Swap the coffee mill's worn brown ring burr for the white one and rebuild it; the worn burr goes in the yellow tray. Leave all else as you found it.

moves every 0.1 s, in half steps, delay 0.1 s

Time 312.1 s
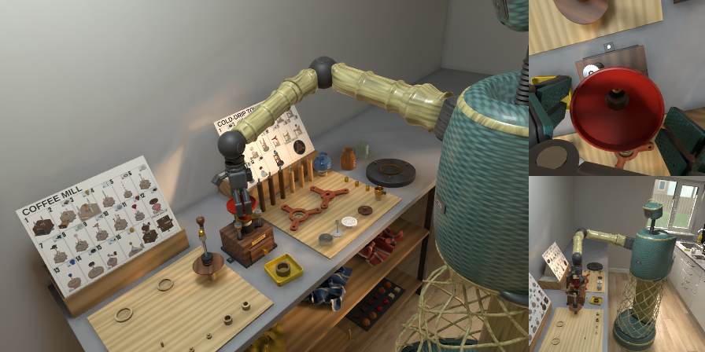C531 R460693520500600499478501598112e543613605

R502482500
R500466498
R497442492
R488428483e493476489
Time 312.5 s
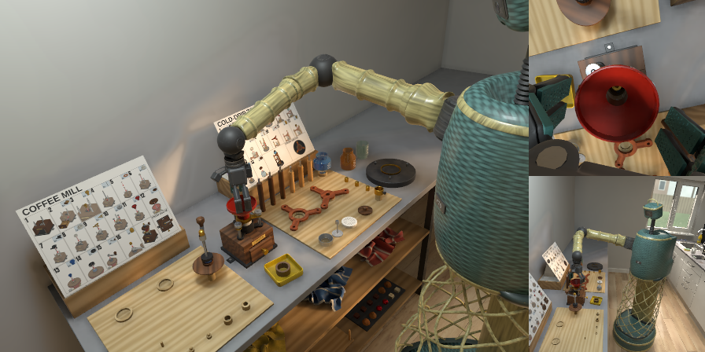C531 R460688520500600499478501598112e544611605

R467442457e466480463
R449470433e441484438
R435488418502500500500e429490423
R433496417e431492419
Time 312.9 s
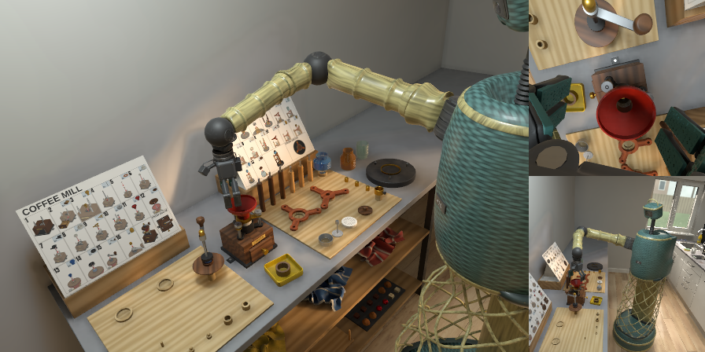C531 R452678509500600499478501598112e537607598

R433498417e435496416
R435498420e439500416
R442502426e448504423
R449500435e459504434
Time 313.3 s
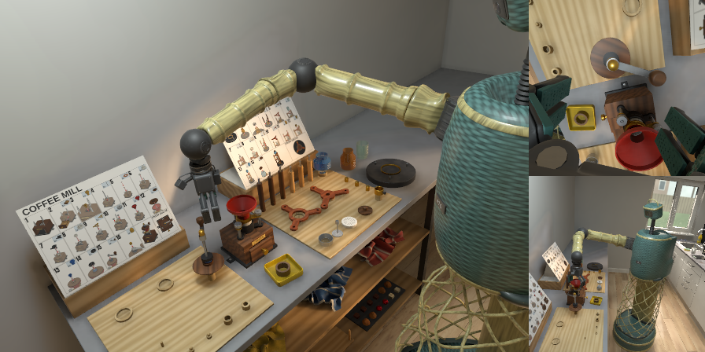C531 R438678492501600500479500598112e523606580

R463500454
R477500472
R491500489
R498500496
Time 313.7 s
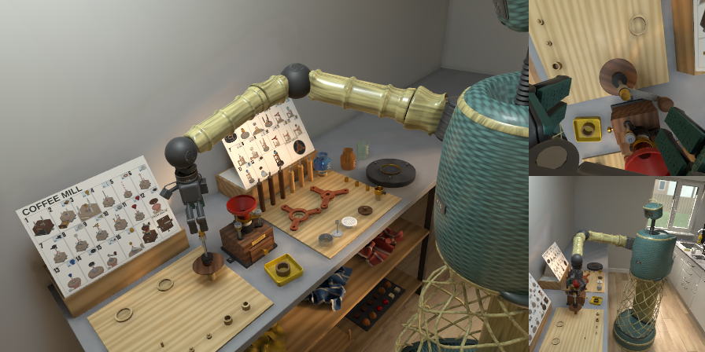C531 R431678483500600500478500598112e516606568

hold
hold
R500518500500500500460
R500536500500500500460
R500546500500500500460e496528502
